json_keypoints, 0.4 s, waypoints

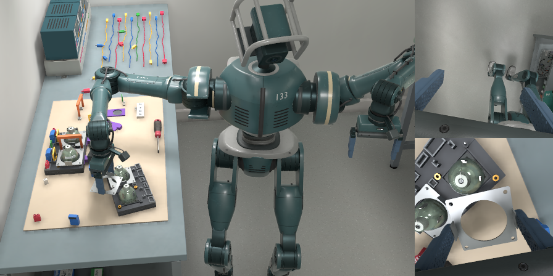R 312 -498 112, 0 0 -100, 100 -10 0, 85. L 366 316 324, 0 0 -100, 0 -100 0, 110. Base. Camera 1628 -41 1339, -79 -7 -61, -9 100 -1
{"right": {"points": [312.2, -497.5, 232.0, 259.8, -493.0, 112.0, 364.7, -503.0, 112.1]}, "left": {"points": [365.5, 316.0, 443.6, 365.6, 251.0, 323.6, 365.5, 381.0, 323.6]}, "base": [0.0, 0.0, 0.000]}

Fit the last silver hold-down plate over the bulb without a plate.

{"right": {"points": [301.1, -437.9, 223.6, 254.9, -458.0, 103.7, 347.1, -418.3, 103.5]}, "left": {"points": [365.4, 316.0, 443.6, 365.6, 250.9, 323.6, 365.4, 380.9, 323.6]}, "base": [-0.2, 0.0, 0.000]}
